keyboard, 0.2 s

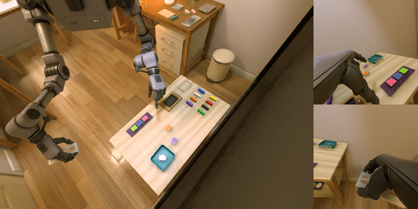R -439 678 177, 36 91 19, 45 0 -89, 44, tips 15 17 124, 23 76 125, 5 76 125, -12 43 56, -28 40 51. L -52 663 427, -13 88 -46, -46 35 82, 71, tips 15 12 123, 26 -105 124, 5 -44 74, -11 -40 66, -27 -38 60. Base. Camera 776, -5 85 52, 100 6 0

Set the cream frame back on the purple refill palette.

R> x15 B -20 8 5.8
